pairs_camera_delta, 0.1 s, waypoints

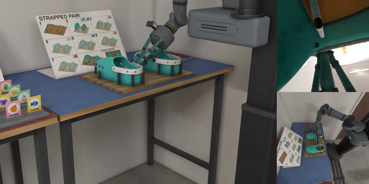R 1 -125 1537, -62 72 -30, 78 54 -32, 19. Base. Camera 449, 0 -95 -32

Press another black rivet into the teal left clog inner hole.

position x=-4 y=+1 z=-4 rotation rx=-0.2 ry=-0.1 rz=+0.0 grip=-10 | base forward=+0 left=+1 turn_left=+0.0
